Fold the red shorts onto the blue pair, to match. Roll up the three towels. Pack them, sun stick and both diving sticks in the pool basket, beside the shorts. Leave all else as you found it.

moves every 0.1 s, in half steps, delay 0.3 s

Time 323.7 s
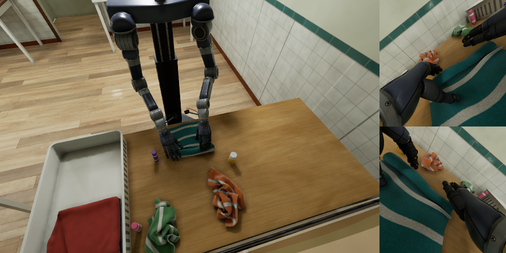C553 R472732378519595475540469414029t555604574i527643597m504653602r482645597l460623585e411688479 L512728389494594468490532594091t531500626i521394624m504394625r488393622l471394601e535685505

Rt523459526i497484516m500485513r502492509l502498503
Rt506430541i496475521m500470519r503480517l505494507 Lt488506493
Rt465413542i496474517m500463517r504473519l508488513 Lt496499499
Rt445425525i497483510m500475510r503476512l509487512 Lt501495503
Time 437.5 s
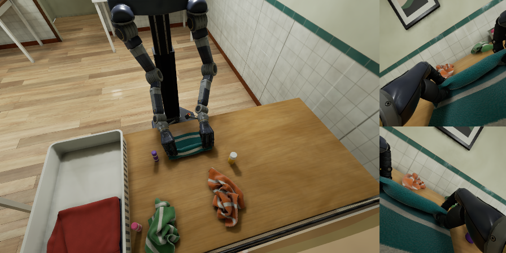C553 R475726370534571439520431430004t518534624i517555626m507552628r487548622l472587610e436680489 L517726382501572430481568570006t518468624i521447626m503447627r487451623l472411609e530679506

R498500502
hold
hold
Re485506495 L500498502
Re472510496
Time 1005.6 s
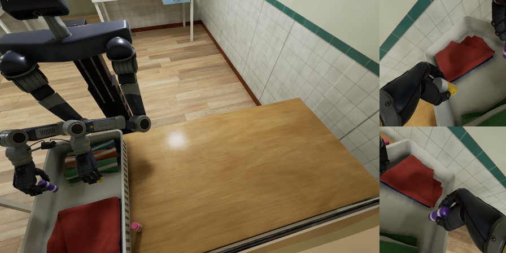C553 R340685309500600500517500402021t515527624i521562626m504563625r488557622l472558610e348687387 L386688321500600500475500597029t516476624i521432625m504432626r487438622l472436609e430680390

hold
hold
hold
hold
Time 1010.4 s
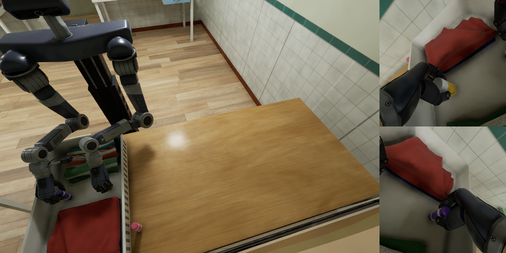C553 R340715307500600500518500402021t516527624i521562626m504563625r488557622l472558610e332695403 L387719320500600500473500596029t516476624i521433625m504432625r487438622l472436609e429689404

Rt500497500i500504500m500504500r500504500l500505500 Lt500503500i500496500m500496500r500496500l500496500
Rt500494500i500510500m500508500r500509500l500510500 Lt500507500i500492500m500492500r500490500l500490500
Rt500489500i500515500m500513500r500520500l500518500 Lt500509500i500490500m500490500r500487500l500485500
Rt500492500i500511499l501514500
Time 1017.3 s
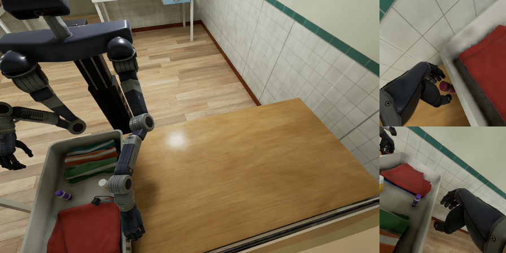C553 R310677334515597479517476404050t515514624i521579625m504579625r488579622l472581609e330695399 L436712274500600501473499596047t515484624i521422625m504422625r487422622l473419609e438665378

L500502502
hold
hold
Lt500496500i500504500m500504500r500505500l500504500
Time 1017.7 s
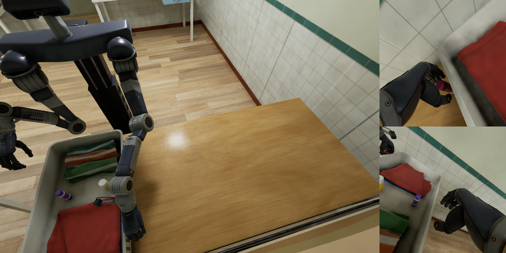C553 R310677334515597479517476404050t515514624i521579625m504579625r488579622l472581609e330695399 L436715274500600501473499596047t515484624i521422625m504422625r487422622l473419609e438665378

Lt500495500i500505500m500505500r500506499
Li500505500m500505500r500506499l500504500
Lt500496500i500505500m500505500r500506500l500505500
Lt500496500i500505500m500505500
Lt500496500i500505500m500505500r500505500l500505500
Lt500496500i500505500m500505500r500505500l500505500
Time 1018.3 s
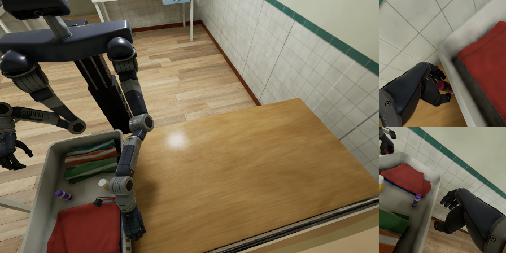C553 R310677334515597479517476404050t515514624i521579625m504579625r488579622l472581609e330695399 L436715274500600501473499596037t515480624i521427625m504427625r487428621l473424609e438665378

Lt499496500i500505500m500505500r500505500l500505500
Lt499496500i500505500m500505500r500505500l500505500
Lt500496500i500505500m500505500r500505500l500505500
Lt500498500i500501500m500501500r500504500l500507500
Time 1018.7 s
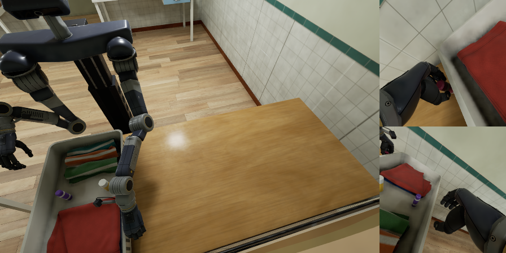C553 R310677334515597479517476404050t515514624i521579625m504579625r488579622l472581609e330695399 L436715274500600501473499596026t516475624i521434625m504434625r487435622l473430609e438665378

Lt501492498i500503499m500501499
Lt501486496i499505498m501502498
Lt501485496i499507498m501504498
Lt501488497i499508498m500506498r500501500l500501500
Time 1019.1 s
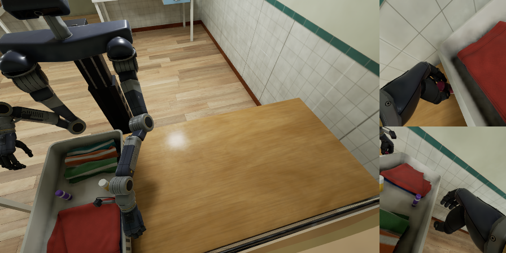C553 R310677334515597479517476404050t515514624i521579625m504579625r488579622l472581609e330695399 L436715274500600500473499596023t515474625i521436626m504436626r487440622l472438609e438665378

Lt500491498i500507498r500502500
Lm500505499l500501500
hold
hold
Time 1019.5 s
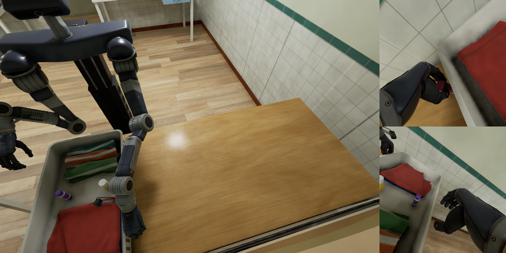C553 R310677334515597479517476404050t515514624i521579625m504579625r488579622l472581609e330695399 L436715274500600501473499596021t515472624i521436626m504436625r487441622l472440609e438665378

hold
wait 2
L501484504
L503470505
L503460505498500498500
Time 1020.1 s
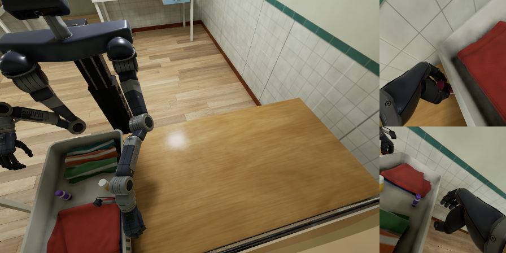C553 R310677334515597479517476404050t515514624i521579625m504579625r488579622l472581609e330695399 L436715274500600501473499596021t515472624i521437625m504436626r487443622l472441609e438665378

L502458508e514492499
Re504500501 L500458508t501488497i499507498m501505498
L500454508t501486497i499508498m501506498
L498448509t501486496
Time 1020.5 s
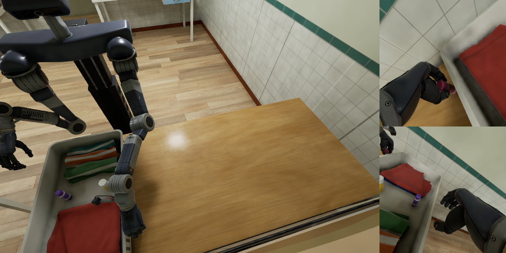C553 R310677334515597479517476404050t515514624i521579625m504579625r488579622l472581609e330695399 L437709274500600500473500596021t515472624i521437625m504436626r487443622l472441609e440665378

L496442511
L493438516
L492440520i500509497
L493450522
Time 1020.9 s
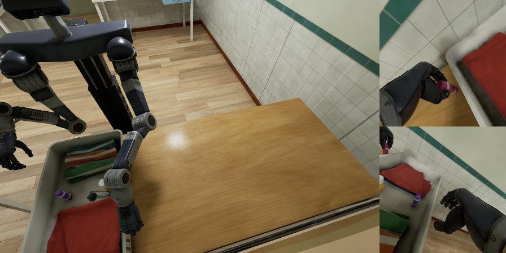C553 R310677334515597479517476404050t515514624i521579625m504579625r488579622l472581609e330695399 L437698276500600499473501596021t515472624i521436626m504436626r487443622l472441609e442664378

L489464523
L470474523500502500500
L450480525500504500500
L432484527502504500500
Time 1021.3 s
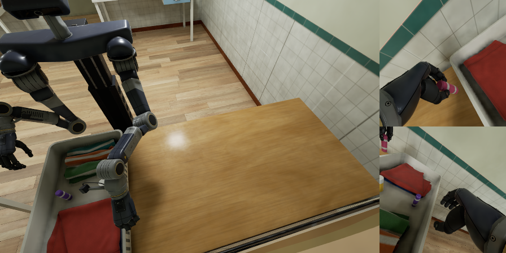C553 R310677334515597479517476404050t515514624i521579625m504579625r488579622l472581609e330695399 L435686280500600499473501596021t515472624i522437625m504436626r487443622l472441609e443663378

L422486527
L416490528500504500500
L419494530
L423496533500502500500e479506496
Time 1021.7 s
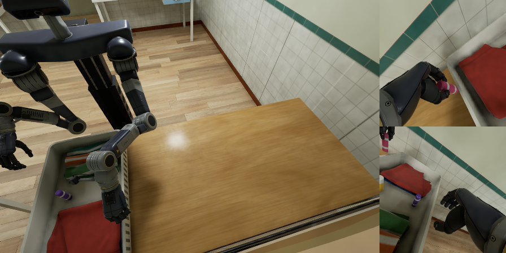C553 R311677334515597479517476404050t515514624i521579625m504579625r488579622l472581609e330695398 L423683285500600500475501597021t515472624i522437625m504436626r487443622l472441609e439665378

L424498535500504500500e479506498
L424500535e473506498
L422500537502502502500e469504497
L420500538502504502500e469504497
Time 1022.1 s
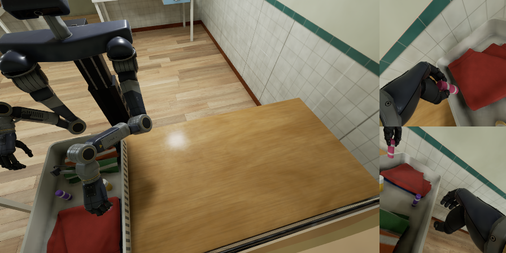C553 R310677334515597479517476404050t515514624i521579625m504579625r488579622l472581609e331695398 L405682292501600499478501597021t515472624i522437625m504436626r487443622l472441609e434667378

L422500537500504500500e469502497
L428500538
L432500537500504500500
L438506536
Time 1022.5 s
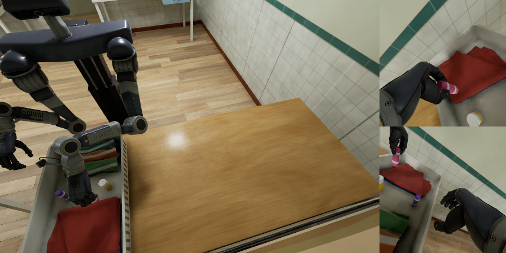C553 R310677334515597479517476404050t515514624i521579625m504579625r488579622l472581609e331695398 L387682299500600500480500598021t515472624i522437625m504436626r487443622l472441609e427668377

L442512535500502500500
L446522536500502500500
L452534533
L467540526500502502500
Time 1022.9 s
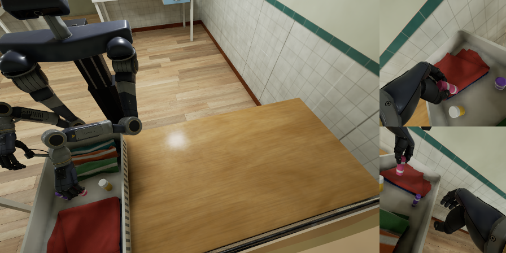C553 R310677334515597479517476404050t515514624i521579625m504579625r488579622l472581609e330695398 L372683307500600500482500598021t515472624i522437625m504436626r487443622l472441609e420670378

L481542516
L494546510
L499548506t502486497i499508498m500507497
L501546504
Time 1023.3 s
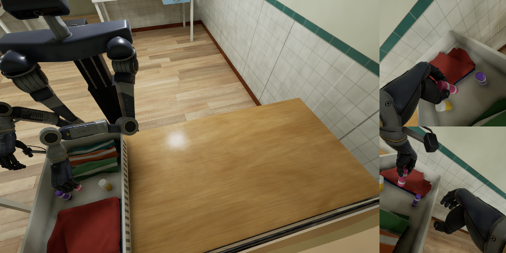C553 R310677334515597479517476404050t515514624i521579625m504579625r488579622l472581609e331695398 L363691313500600500483500599021t515472624i522437625m504436626r487443622l472441609e417673381

L500542502
L500536502
L503532503
L502526502e507504505
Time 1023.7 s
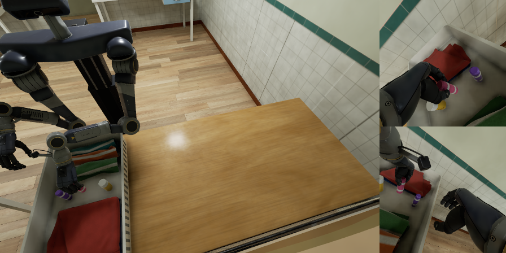C553 R310677334515597479517476404050t515514624i521579625m504579625r488579622l472581609e331695398 L362702314500600500483500599021t516472625i521437626m504437626r487443622l472441609e417677385

L500524502
L500522502
L501518504
Lt500486496
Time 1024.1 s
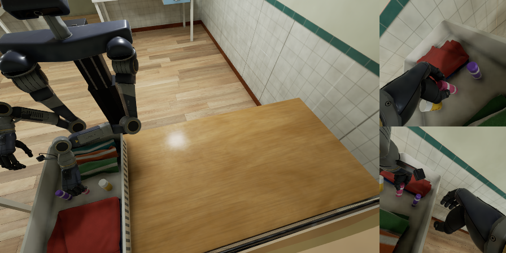C553 R310677334515597479517476404050t515514624i521579625m504579625r488579622l472581609e331695398 L362709314500600500483500599021t516472625i521437626m504437626r487443622l472441609e418679387

hold
L500498502
hold
hold
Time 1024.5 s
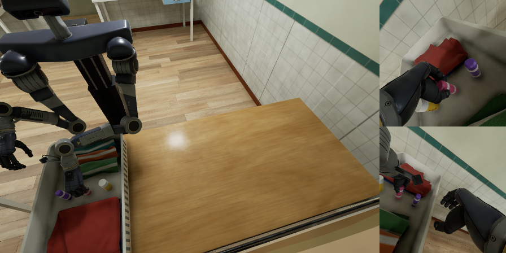C553 R310677334515597479517476404050t515514624i521579625m504579625r488579622l472581609e330695398 L362712314500600500484500599020t516472625i521437626m504437626r487443622l472441609e419680388

L500500502
L502502502
L502504502
L500504502
L500504502
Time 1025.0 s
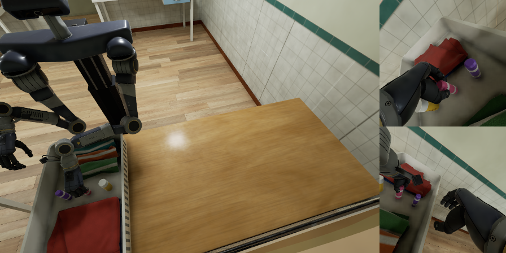C553 R310677334515597479517476404050t515514624i521579625m504579625r488579622l472581609e331695398 L362713314500600500484500599020t516472625i521437626m504437626r487443622l472441609e418680388

L500504502
L503504503500500498500
L500498502500500500500
L500498502
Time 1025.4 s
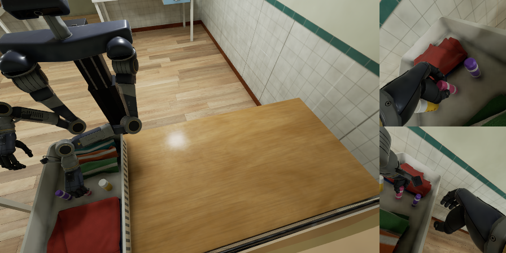C553 R310677334515597479517476404050t515514624i521579625m504579625r488579622l472581609e331695398 L362714313500600500484500599020t516472624i521437626m504437625r487443622l472441609e418680388

Lt499487496
hold
hold
hold
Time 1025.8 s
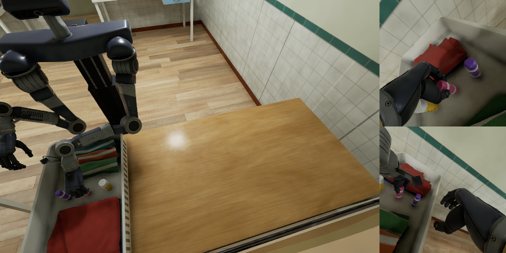C553 R310677334515597479517476404050t515514624i521579625m504579625r488579622l472581609e331695398 L362714313500600500484500599020t516472624i521437626m504437626r487443622l472441609e418680388

Li500507498m500506498
L501500504t500494499i500503499m500503499
Lt500501500i500499500m501500500
L501500504500500498500t500502500i500498500m500498500r500498500l500498500
Lt500503500i500497500m500497500r500496500l500496500
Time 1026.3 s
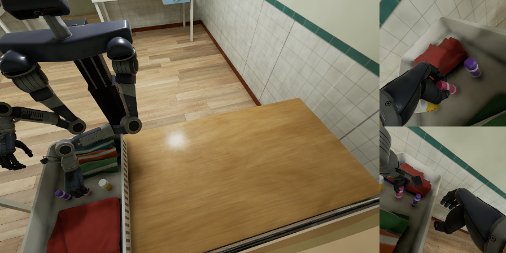C553 R310677334515597479517476404050t515514624i521579625m504579625r488579622l472581609e331695398 L362714313500600500484500599021t515473624i521437626m503436626r487443622l472441609e418680388

Lt500503500i500496500m500496500r500495500l500495500
L502498502t500507500i500491500m500491500r500491500l499488500
Lt500510500i500487500m500488500r500481500l500486501
Ll500487500
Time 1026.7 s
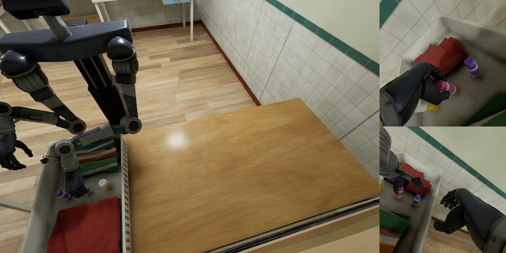C553 R310677334515597479517476404050t515514624i521579625m504579625r488579622l472581609e331695398 L362714314501600500484500599028t515476624i521433626m504433626r487439622l472437609e418680388

Ll501491499
hold
hold
Ll500499500
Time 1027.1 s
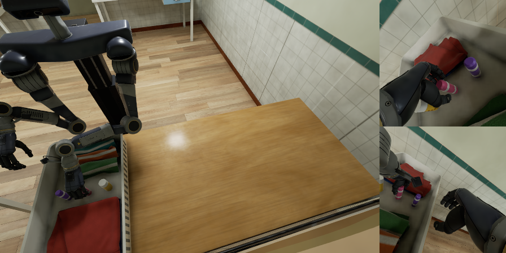C553 R310677334515597479517476404050t515514624i521579625m504579625r488579622l472581609e331695398 L362714314501600500484500599049t514485624i522421626m504421626r487421622l472421609e418680388

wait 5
L500484502
L500472502
L500466502
L502464502500502502500
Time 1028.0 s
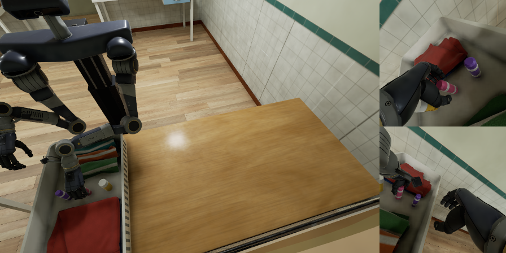C553 R310677334515597479517476404050t515514624i521579625m504579625r488579622l472581609e331695398 L362713314501600500484500599050t514486624i522420626m504421626r487420622l473418609e418679388

L502464502
L502464502
L501462504
L501460504
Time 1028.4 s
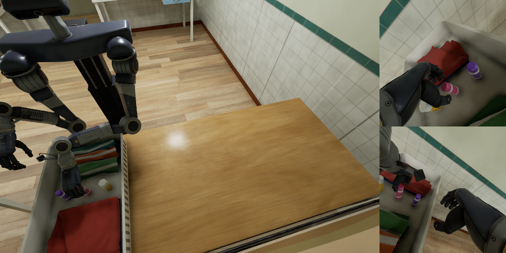C553 R310677334515597479517476404050t515514624i521579625m504579625r488579622l472581609e331695398 L362706313500600500484500599050t514486624i522420626m504421626r487420622l472418609e418678386

L510458508500498500500
L521454514500496500500
L538452523
L548454531500498500500
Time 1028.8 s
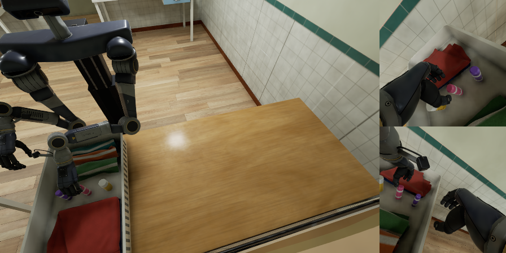C553 R310677334515597479517476404050t515514624i521579625m504579625r488579622l472581609e331695398 L362698314500600500484500599050t514486624i522420626m504421626r487420622l473418609e418676383

L555460535500496500500e530506508
L557466537500496500500
L560474540498496500500
L563480544496496501500
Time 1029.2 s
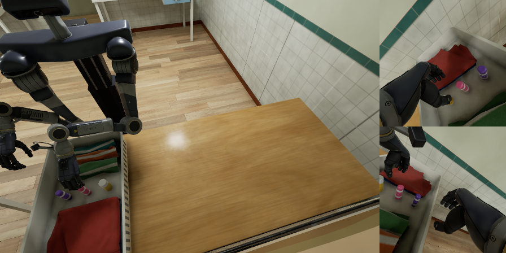C553 R310677334515597479517476404050t515514624i521579625m504579625r488579622l472581609e331695398 L371688319499600499482500598050t515486624i522420626m504421626r487420622l472418609e423677385

L567482547496496501500
L573484552496496501500
L575484555496494499500
L578486559496494499500e530524555
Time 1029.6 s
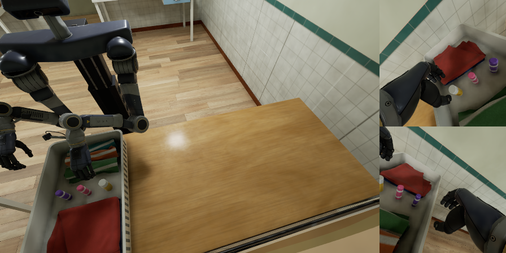C553 R310677334515597479517476404050t515514624i521579625m504579625r488579622l472581609e331695398 L384682328499600497479503598050t515486624i522420626m504421626r487420622l472418609e430682392

L581488560496496501500e528526562
L581490560496496501500
L580494558496496501500
L579494554496494501500
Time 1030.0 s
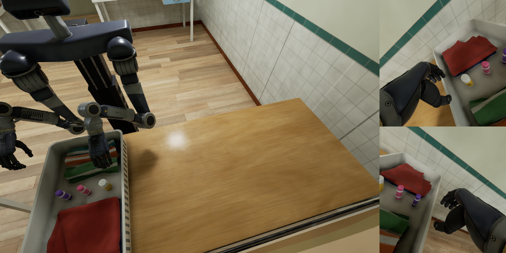C553 R310677334515597479517476404050t515514624i521579625m504579625r488579622l472581609e331695398 L401679340498600493475507597050t515486624i522420626m504421626r487420622l472418609e436688405

L575496553496494499500
L573500552496496499500
L572500548496498499500
L570500548496498499500
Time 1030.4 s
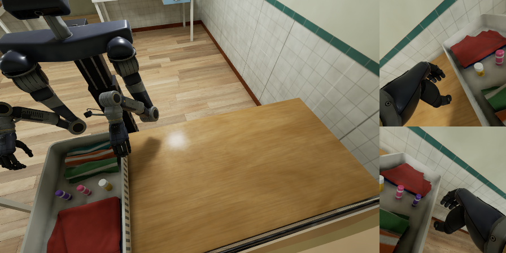C553 R311677334515597479517476404050t515514624i521579625m504579625r488579622l472581609e331695398 L419677352497599489471510595050t515486624i522420626m504421626r487420622l472418609e434694422

L570500548496496501500
L569500546496496501500
L569500544496498499500
L567500545496498499500
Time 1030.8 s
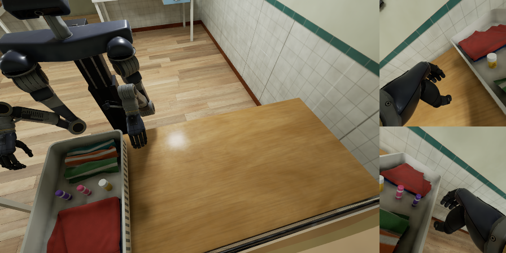C553 R310677334515597479517476404050t515514624i521579625m504579625r488579622l472581609e331695398 L435677363497599485469513594050t515486624i522420626m504421626r487420622l472418609e425697434

L567500545496496501500
L564500541
L538500526
L512500510
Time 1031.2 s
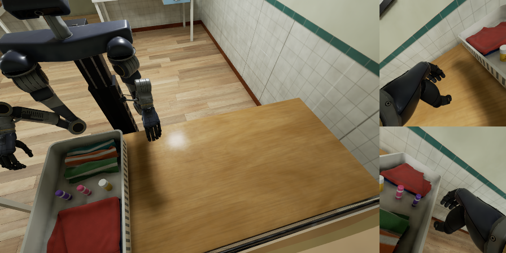C553 R310677334515597479517476404050t515514624i521579625m504579625r488579622l472581609e331695398 L450677372497598482467516593050t515486624i522420626m504421626r487420622l472418609e420697437

hold
hold
hold
L498498502498500500500
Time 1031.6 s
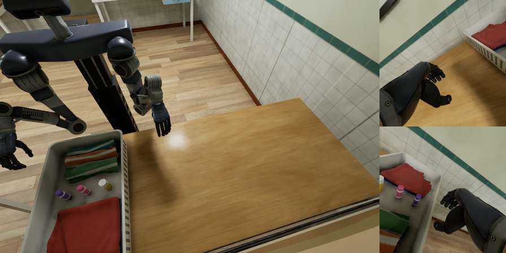C553 R311677334515597479517476404050t515514624i521579625m504579625r488579622l472581609e331695398 L458677377497598481466517593050t514486624i522420626m504421626r487420622l472418609e422697436

hold
hold
hold
hold
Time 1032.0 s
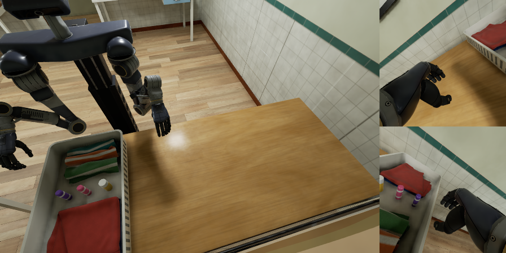C553 R311677334515597479517476404050t515514624i521579625m504579625r488579622l472581609e331695398 L457677377497598481466517593050t514486624i522420626m504421626r487420622l472418609e422697436

hold
hold
hold
hold
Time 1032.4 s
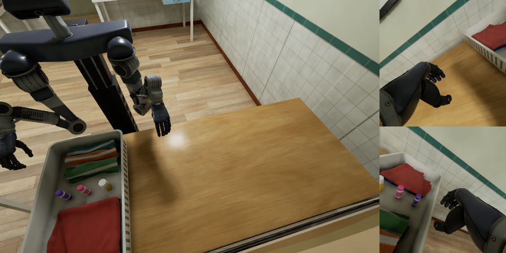C553 R311677334515597479517476404050t515514624i521579625m504579625r488579622l472581609e331695398 L457677377497598480466517593050t514486624i522420626m504421626r487420622l472418609e422697436

hold
hold
hold
